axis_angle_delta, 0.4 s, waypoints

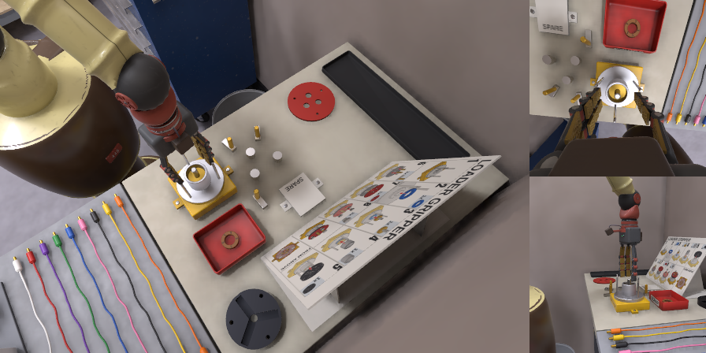R 522 11 128, 1 0 -100, -31 -95 0, 67. Base. Camera 851 -189 784, -23 35 -91, 89 45 -5

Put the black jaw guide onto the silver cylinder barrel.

position: 1.5 -1.2 4.2; rotation: 0.00 0.15 0.99 3.9; gripper: 10.7
base: 0.0 0.0 0.0
